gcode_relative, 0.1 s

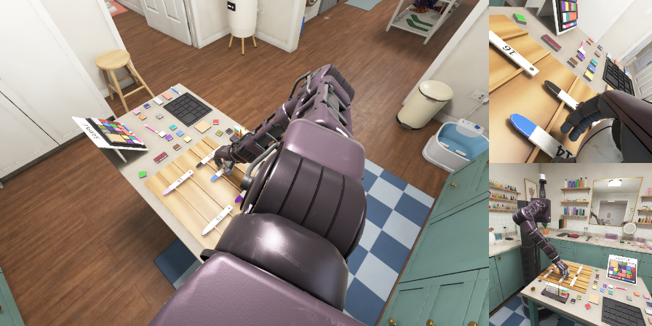R 342 -429 30, 4 4 -100, 95 -31 2, 25, tips 12 20 104, 20 58 105, 5 58 106, -9 34 55, -18 32 50. Base. Head -64 56. Camera 82 -67 705, 24 -50 -83, -90 -44 0

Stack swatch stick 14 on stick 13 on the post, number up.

G91 G1 X0.4 Y-0.2 Z-0.1 A0.3 B0.1 C0.3 S25.2
